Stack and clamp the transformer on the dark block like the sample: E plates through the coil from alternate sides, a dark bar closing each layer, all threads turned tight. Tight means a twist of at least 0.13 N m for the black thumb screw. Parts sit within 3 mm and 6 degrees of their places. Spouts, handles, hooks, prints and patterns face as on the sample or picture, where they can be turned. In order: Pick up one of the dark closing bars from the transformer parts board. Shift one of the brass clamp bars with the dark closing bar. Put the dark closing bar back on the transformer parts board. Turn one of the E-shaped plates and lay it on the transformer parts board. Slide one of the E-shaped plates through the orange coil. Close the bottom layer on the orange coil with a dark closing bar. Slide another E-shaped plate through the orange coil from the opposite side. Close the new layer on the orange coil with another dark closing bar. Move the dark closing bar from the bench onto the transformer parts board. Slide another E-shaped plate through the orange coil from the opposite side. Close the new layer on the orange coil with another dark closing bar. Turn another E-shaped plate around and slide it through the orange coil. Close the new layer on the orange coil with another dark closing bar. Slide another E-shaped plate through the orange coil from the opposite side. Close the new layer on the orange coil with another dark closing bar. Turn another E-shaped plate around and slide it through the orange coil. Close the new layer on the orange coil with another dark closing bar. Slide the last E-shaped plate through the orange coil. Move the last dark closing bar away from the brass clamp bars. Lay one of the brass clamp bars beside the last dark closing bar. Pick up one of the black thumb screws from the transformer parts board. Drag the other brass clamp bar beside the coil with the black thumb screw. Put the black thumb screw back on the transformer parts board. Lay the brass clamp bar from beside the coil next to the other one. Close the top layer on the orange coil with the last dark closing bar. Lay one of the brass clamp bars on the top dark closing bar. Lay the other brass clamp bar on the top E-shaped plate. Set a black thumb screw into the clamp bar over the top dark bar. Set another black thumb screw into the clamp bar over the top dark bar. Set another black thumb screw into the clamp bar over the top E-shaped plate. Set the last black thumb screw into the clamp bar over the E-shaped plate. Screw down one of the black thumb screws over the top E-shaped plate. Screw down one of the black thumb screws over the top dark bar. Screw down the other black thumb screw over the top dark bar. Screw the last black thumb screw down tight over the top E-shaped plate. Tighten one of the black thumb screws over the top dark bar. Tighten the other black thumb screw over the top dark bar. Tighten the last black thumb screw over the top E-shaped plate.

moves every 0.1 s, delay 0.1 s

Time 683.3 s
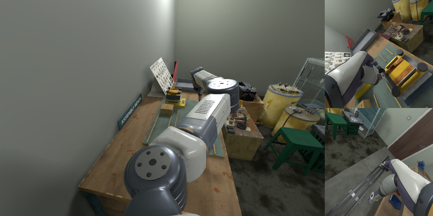C531 R642568246500600500599500512096t515488623i521606624m504606625r487607622l472604602e595546166 L564604455501600504450504413004t522466623i515438626m507456569r490460561l479460555e550549351 E583531

L502499499500516499500t494474488m500500497r500499497l500499498
hold
Lt493473488i506533484m500500497l500499498
L502499498r499499498
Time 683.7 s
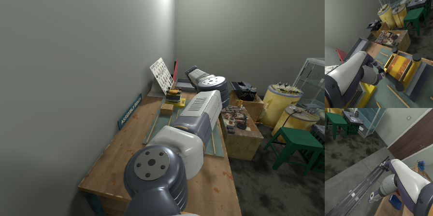C531 R642568246500600500599500512096t515488623i521606624m504606625r487607622l472604602e595546166 L564604455503600503434504425004t522466623i515439626m507456566r491459558l479460553e544548356 E583531

hold
Lt492474488m500499498r499499499l500499499
L502499499499504500500
L501500499499512501500r500498499
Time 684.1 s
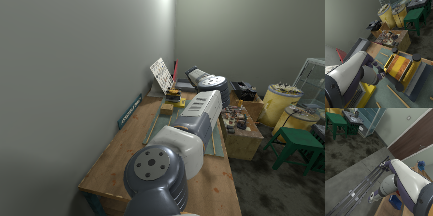C531 R642568246500600500599500512096t515488623i521606624m504606625r487607622l472604602e595546166 L564604455503600503434504425004t521466624i515439626m507456563r490458556l478459551e544548356 E583531

L501500499501518501500
L501500498503521502500
L501499498504519503500t491473488
L501500498502511502500
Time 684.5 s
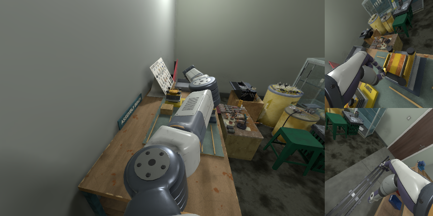C531 R642568246500600500599500512096t515488623i521606624m504606625r487607622l472604602e595546166 L564604455501600505418504443004t520466623i515439626m507455562r490457556l478458551e537550360 E583531

hold
hold
L500500499500501500500t491474488i506534483
Lt494473488i505531484
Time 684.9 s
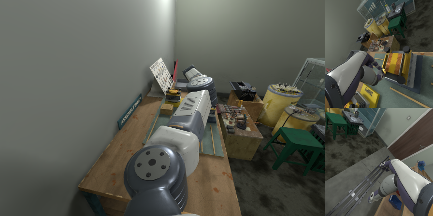C531 R642568246500600500599500512096t515488623i521606624m504606625r487607622l472604602e595546167 L565604454501600506414504449004t517467624i516441626m507455562r490457556l478458551e535550361 E583531

hold
hold
L497500502503508502500
L497500502505515503500
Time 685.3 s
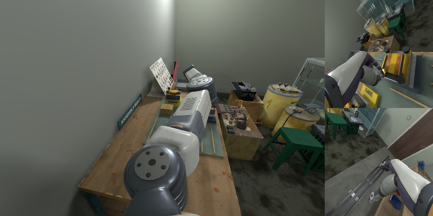C531 R642568246500600500599500512096t515488623i521606624m504606625r487607622l472604602e595546167 L565604454501600507413504450004t515468624i517442625m507455562r490457556l478458551e535550361 E583531

L497500502504512502500
hold
hold
hold
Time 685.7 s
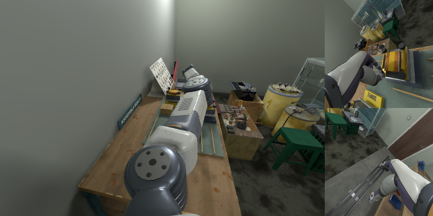C531 R642568246500600500599500512096t515488623i521606624m504606625r487607622l472604602e595546166 L565604454500599511407504463004t516468624i516442625m507455562r490457556l478458551e532552363 E583531

Lt497485495i502516494
Lt501500500i500500501
Lt500502500i500498500
L497500502500499501500t499504500i500496500
L498501501500498501500t498507500i499493499m500500502r500501502l500501501
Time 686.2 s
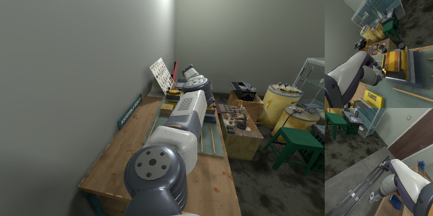C531 R642568246500600500599500512096t515488623i521606624m504606625r487607622l472604602e595546167 L565603454500599511407504463007t518469624i516440626m507455562r490457556l478458551e532552363 E583531

L499501501500495500500t498506500i499493499m500501507r500504503l501503503
L500500501499482498500t499502500i499494499m499500507r500501505l500501504e524490487
L500499500498467497500i499498500m499500506r500501504l500501503
L501499499498459497500m500500502r500499505l501500506e544490471
